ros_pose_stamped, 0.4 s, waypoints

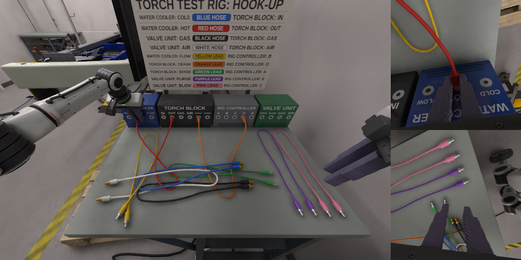R 338 -341 181, 11 17 -98, -85 53 0, 27. L 731 259 78, 43 -1 -90, 3 100 0, 14. Base. Head -2 41. Camera 154 -2 490, 76 -2 -65, -3 -100 0
right_pose: {position: {x: 0.3385, y: -0.3413, z: 0.1815}, orientation: {x: -0.480, y: 0.871, z: 0.047, w: 0.089}}
right_gripper: {position: 0.0273}
left_pose: {position: {x: 0.7310, y: 0.2593, z: 0.0784}, orientation: {x: 0.016, y: 0.975, z: -0.003, w: 0.221}}
left_gripper: {position: 0.0143}
base: {forward: 0.0000, left: 0.0000, turn_left: 0.000}
head: {pan: -0.027, tilt: 0.710}

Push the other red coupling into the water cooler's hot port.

right_pose: {position: {x: 0.3387, y: -0.3412, z: 0.1814}, orientation: {x: -0.480, y: 0.871, z: 0.047, w: 0.089}}
left_pose: {position: {x: 0.7298, y: 0.2594, z: 0.0758}, orientation: {x: 0.017, y: 0.976, z: -0.003, w: 0.217}}
left_gripper: {position: 0.0004}
base: {forward: 0.0003, left: 0.0000, turn_left: 0.000}
